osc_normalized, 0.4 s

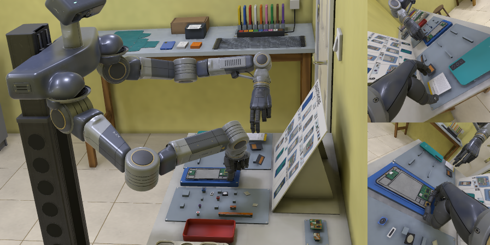R 522 -58 13, -8 0 -100, 1 100 0, 3, tips 18 33 106, 18 58 108, 6 44 69, -10 41 61, -21 40 55. L 591 258 58, 0 -3 -100, 5 100 -3, 65, tips 15 -7 124, 24 -87 126, 6 -87 125, -10 -41 66, -22 -39 60. Base. Camera 700 -1602 895, -19 90 -40, 98 17 -8

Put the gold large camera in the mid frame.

[-0.001, -0.001, -0.004, 0.000, 0.000, 0.000, 0.88, -0.004, -0.019, 0.010, 0.000, 0.035, 0.008, 0.000, 0.000, 0.000, 0.000, 0.000, 0.000, 0.000, 0.000, 0.000, 0.000, 0.000, 0.000, 0.000, 0.000, 0.000, -0.37, 0.000, 0.000, 0.000, 0.000, 0.000, 0.000, 0.000, 0.000, 0.000, 0.000, 0.000, 0.000, 0.000, 0.000, 0.000, 0.000, 0.000, 0.000]
